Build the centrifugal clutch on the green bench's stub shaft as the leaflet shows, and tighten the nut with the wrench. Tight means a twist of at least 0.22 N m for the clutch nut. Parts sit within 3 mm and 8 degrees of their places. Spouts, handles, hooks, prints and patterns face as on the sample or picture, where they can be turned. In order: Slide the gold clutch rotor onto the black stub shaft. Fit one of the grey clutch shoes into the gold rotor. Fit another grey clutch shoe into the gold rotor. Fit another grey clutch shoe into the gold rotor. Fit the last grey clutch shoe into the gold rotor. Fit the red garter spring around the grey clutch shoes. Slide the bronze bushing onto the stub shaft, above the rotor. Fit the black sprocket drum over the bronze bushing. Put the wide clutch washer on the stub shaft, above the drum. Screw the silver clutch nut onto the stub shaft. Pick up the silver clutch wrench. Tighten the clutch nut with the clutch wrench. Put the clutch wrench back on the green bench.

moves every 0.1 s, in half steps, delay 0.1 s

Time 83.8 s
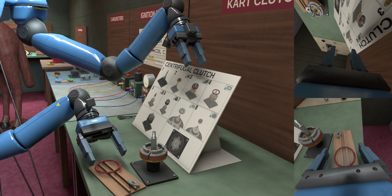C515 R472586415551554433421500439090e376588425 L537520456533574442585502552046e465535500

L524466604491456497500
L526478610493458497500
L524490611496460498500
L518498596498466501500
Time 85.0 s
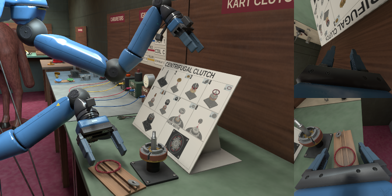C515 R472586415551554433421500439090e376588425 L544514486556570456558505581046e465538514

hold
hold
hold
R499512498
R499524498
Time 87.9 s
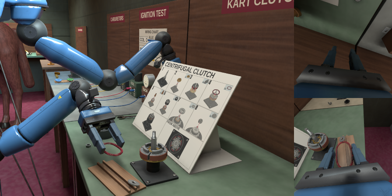C515 R478573415554554435423500436051e386584428 L536568560532595503444517581040e452555538

R583438505500492500500 L477584491472440523500
R592458504500492500500 L486564468468440521500
R593474503500492500500 L494544451466440521500
R573494502500494500500 L507522438462442518500
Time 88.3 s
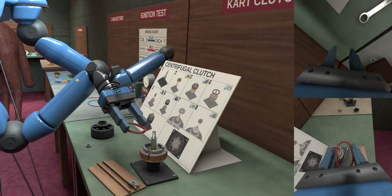C515 R496561416557555438426500432051e403574431 L532585556516598492411518543040e452555538

R548508504500496500500 L519506427458444516500
R523508502 L529492421455446511500
L538480417452448508500
L548474410449452503500
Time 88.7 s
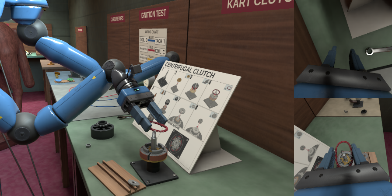C515 R506562416558555439428499431051e406571431 L537586540514593466401514497040e455551538

L556474405446456498500
R500502500 L561478401445462493500
L566482401446466491500
L564490409449470486500
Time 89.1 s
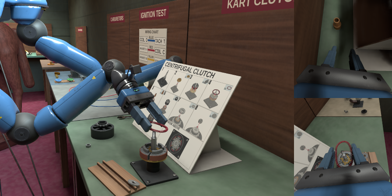C515 R506562416558555439428499431051e406571431 L549581519530573438407506463040e456551535

L556496422457474483500
L533500456475484488500
L510498486
L500498500499500498500
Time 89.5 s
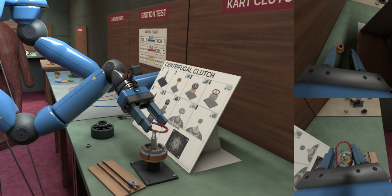C515 R506562416558555440428499431051e406571431 L559580505545553428415502448040e454554531

hold
hold
hold
hold
hold
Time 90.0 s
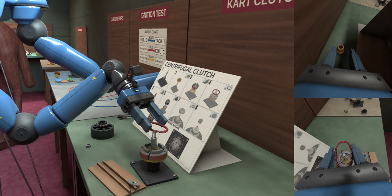C515 R506562416558555440428499431051e406571431 L559580505545553428414502448040e455554531

R499498498
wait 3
R500516500
R498532501499498498500
R498544501
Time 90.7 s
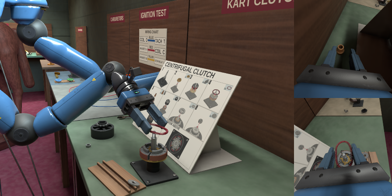C515 R505566416558554440428499430051e404572430 L559580505545553428414502448040e455554531

R500548500
R500540500
R500526500
R498514501
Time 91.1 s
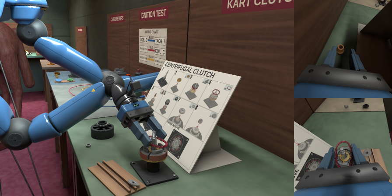C515 R506574416559554440429499430051e401575429 L559580505545553428414502448040e455554531

hold
R500500500
hold
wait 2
R500500500500500500515
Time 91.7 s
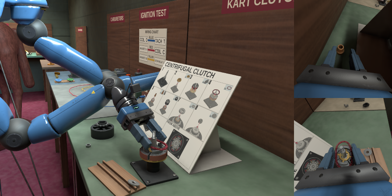C515 R506575416559554440429500430051e401575429 L559580505545553428414502448040e455554531

hold
hold
hold
hold
hold
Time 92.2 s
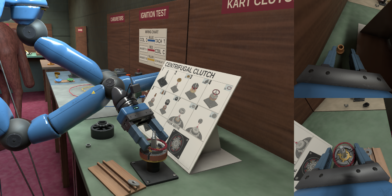C515 R506575416559554440429500430066e401575429 L559580505545553428414502448040e455554531

hold
hold
R500508500
R500516500
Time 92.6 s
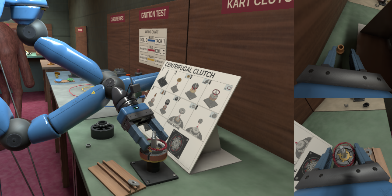C515 R506576416559554440429500430066e401575429 L559580505545553428414502448040e455554531

R499512498
R499504498
R497502499503502501500
hold
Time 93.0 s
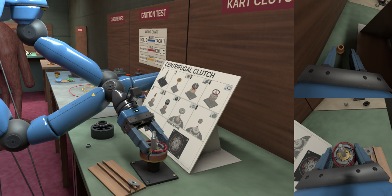C515 R506577416559554440428500430066e401576429 L559580505545553428414502448040e455554532

R500500500500500500500
hold
R500500500500500500524
hold
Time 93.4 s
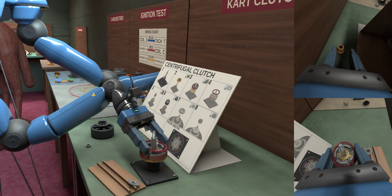C515 R506577416559554440428500430066e401576429 L559580505545553428414502448040e455554531

hold
hold
hold
hold
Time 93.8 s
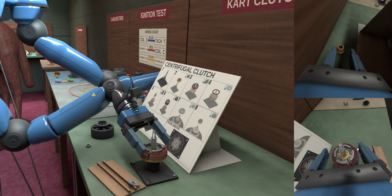C515 R506577416558554440428500430090e401576429 L559580505545553428414502448040e455554531

hold
hold
L511506488492496496500
L520514477484490491500
L526522471482488491500
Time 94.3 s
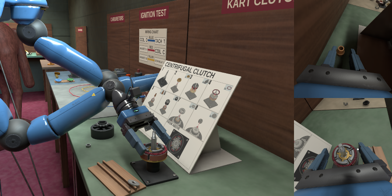C515 R506577416559554440428500430090e401576429 L561582503549547427416501445040e454555531

L526524471482490491500
L519522478487492492500
L511522488491494494500
L507520493494496494500
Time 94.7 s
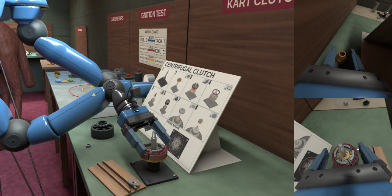C515 R506577416559554440428500430090e401576429 L566587498556536425420500440040e455554529

L506514494495496496500
L502508496
hold
hold
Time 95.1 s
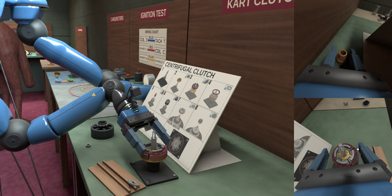C515 R506577416559554440428500430090e401576429 L566589497558534426421500439040e455554528

hold
hold
L498500501500500500481
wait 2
L500498500
hold
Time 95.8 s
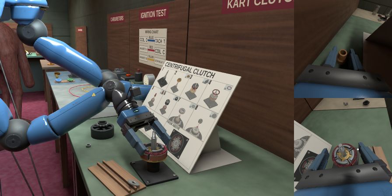C515 R506577416559554440428500430090e401576429 L566589497558534426421500439023e455554528

L500498500500500500496
hold
L498488501
L496478505
L492472513500502500500
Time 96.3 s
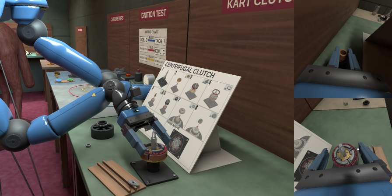C515 R506577416558554440428500430090e401576429 L566587498557534426421500439023e454555528

L487468521500504500500
L482470531500506500500
L477474537499508498500
L478480536499508498500
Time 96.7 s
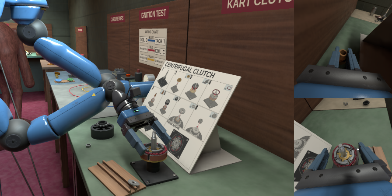C515 R506577416559554440428500430090e401576429 L562581504555534423418500442023e452557532

L483484528500506500500
L491488516
L495496503500502500500
L499498498
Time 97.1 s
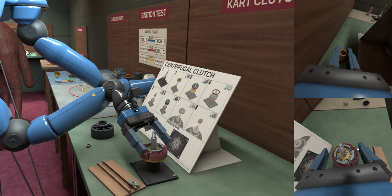C515 R506577416559554440428500430090e401576429 L560579508552534422417500445023e452556534

hold
hold
R498494501 L500494500
R498486501e500488500 L500486500e499488498
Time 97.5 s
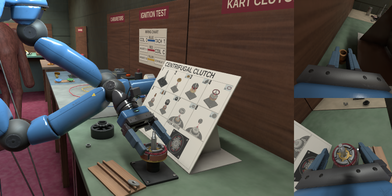C515 R506577416558554440428500430090e401575429 L560579508552534422417500445023e452556534

R499476498e500476500 L497476499e499478498
R499468498e499466498 L497468499e497468499
R497462499e500462500 L497460499e500462500
R498454501e501458502 L500452500e500460500
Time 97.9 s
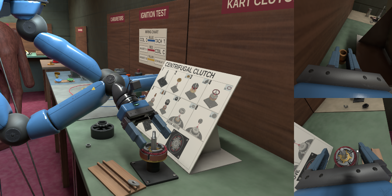C515 R506570416558554440428500430090e401569429 L560572508552534422417500445023e452550534

R500450500e503458501 L500448500e500460500
R500452500e503458501 L500452500e500462500
R500458500e500460500 L500458500e500462500
R500462500e500462500 L497462499e500462500
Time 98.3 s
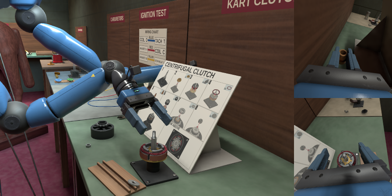C515 R506560416559554440428500430090e401560429 L560562508552534422417500445023e452541534

R499462498e500460500 L497460499e497462499
R497460499e500460500 L498458501e500460500
R498460501e500460500 L500460500e500460500
R498458501e500460500 L500458500e500462500
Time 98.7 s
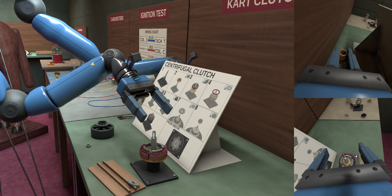C515 R506551416558554440428500430090e401551429 L560553508552534422417500445023e452532534

R500460500e500460500 L500458500e500462500
R499462498e500460500 L500460500e500462500
R499462498e499462498 L497462499e500462500
R499458498e500460500 L497458499e499462498
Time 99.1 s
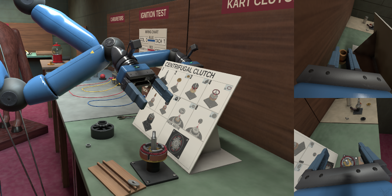C515 R506543416558554440428500430090e401542429 L560545508552534422417500445023e452523534

R498460501e500460500 L500458500e500460500
R498462501e500460500 L500460500e500460500
R498460501e500460500 L498460501e500462500
R500460500e500460500 L498462501e500462500
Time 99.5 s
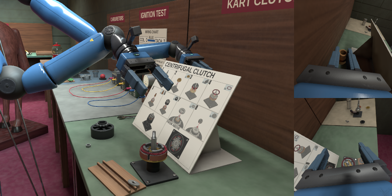C515 R506534416558554440428500430090e401534429 L560536508552534422417500445023e452515534

R500460500e500460500 L499460498e500462500
R499460498e500460500 L499458498e499462498
R499458498e500460500 L500456500e500460500
R497460499e500462500 L498460501e500460500
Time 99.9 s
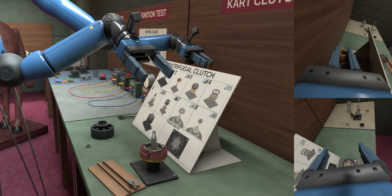C515 R506525416558554440428500430090e401525429 L560527508552534422417500445023e452506534

R498462501e500462500 L498462501e500462500
R498462501e500462500 L497462499e499462498
R500458500e500460500 L500458500e500460500
R499460498e500460500 L500460500e500460500
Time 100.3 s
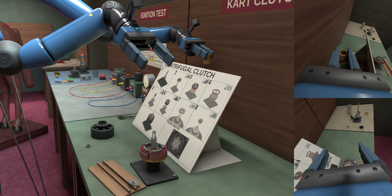C515 R506516416559554440428500430090e401516429 L560519508552534422417500445023e452497534

R499468498e497462499 L499466498e500462500
R498478501e496468498 L497476499e500466500
R498486501e497480499 L497486499e500480500
L500492500
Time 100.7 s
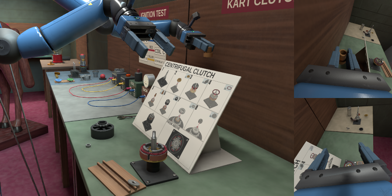C515 R506511416559554440428500430090e401510429 L560514508552534422417500445023e452490534

L500496500
hold
hold
hold
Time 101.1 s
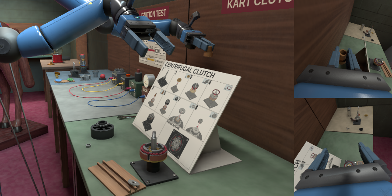C515 R506511416558554440428500430090e401510429 L560514508552534422417500445023e452490534

B501499500
B504493500
B511482500
B517471500
B522463499
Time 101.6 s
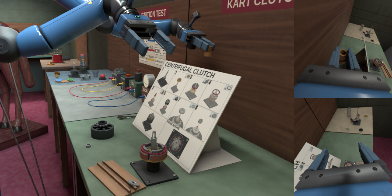C515 R507511413559554439428500430090e403510421 L561513504552533421417500445023e454490527

B526457498
B527455499
L501498497 B526457500
B523462500
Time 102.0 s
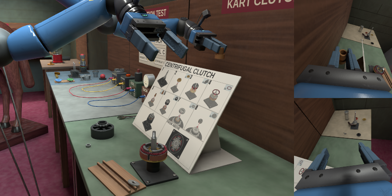C515 R512512388558555440428500431090e408510399 L567513479552534422416500445023e460490504

B519469499
B513478500
B507489500
R497496507
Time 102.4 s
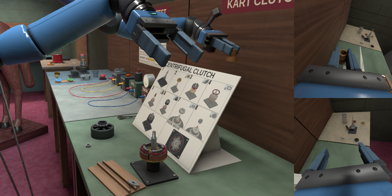C515 R516512373558555440428500431090e411510387 L571514465552534422416500445023e463490492

hold
hold
hold
hold
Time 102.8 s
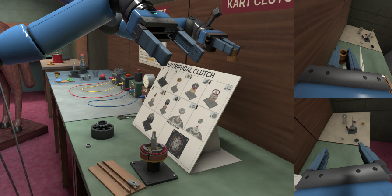C515 R516511375558554439428500431090e411510388 L571513467552534421416500445023e463490493

hold
hold
hold
hold
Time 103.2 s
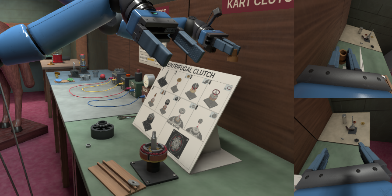C515 R516511373558555440428500431090e411510387 L571513465552534421416500445023e463490492

hold
L478494488
L454488471500502500500
L431486455499504498500
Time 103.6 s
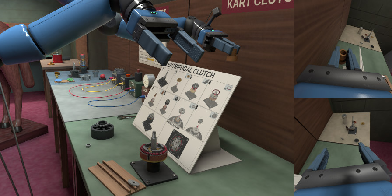C515 R516511375558554440428500431090e411510388 L568513464552534421416500445023e458496491

L415486449499506498500
L408498446497506499500
L410510445497508499500
L414526447
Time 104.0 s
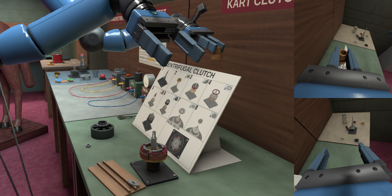C515 R516511374558554440428500431090e411510388 L550512453549533419415500448023e442511484

L419538451500506500500
L420548450500506500500
L421552452500506500500
L421554452500506500500
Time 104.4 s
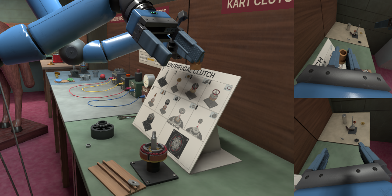C515 R516511374558554440428500431090e411510388 L532521442546534418413500452023e426520479

L423556453
L424558455500504500500
L427558456500506500500
L427558456498506501500
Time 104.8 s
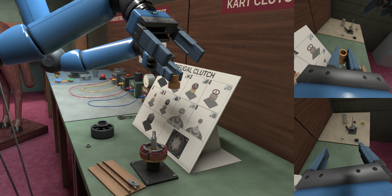C515 R516511374558554440428500431090e411510388 L515534432543534416411500454023e409525476

L425558454498504501500
L427558456500504500500
L430556458500504500500
L444546468500504500500
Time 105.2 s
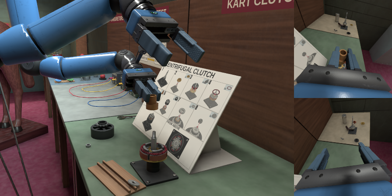C515 R516511374558554440428500431090e411510388 L499547422540534415410500457023e394526475

L462534480
L483518490
L496506498
hold
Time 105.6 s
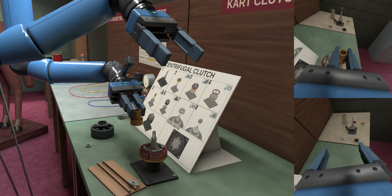C515 R516511374558554440428500431090e411510388 L492553417539534414409500459023e390526475

hold
hold
hold
hold
